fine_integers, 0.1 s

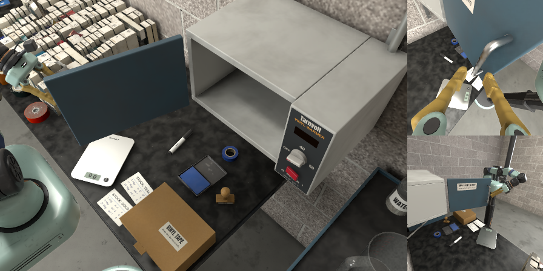R 278 258 1165, 39 -65 -66, -86 -52 0, 34. Camera 143 -479 1795, 39 46 -80, 73 -69 -3
27815,25814,116451,22111,-12447,10051,3445

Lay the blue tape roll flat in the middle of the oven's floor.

27743,25781,116239,22101,-12451,10050,3445
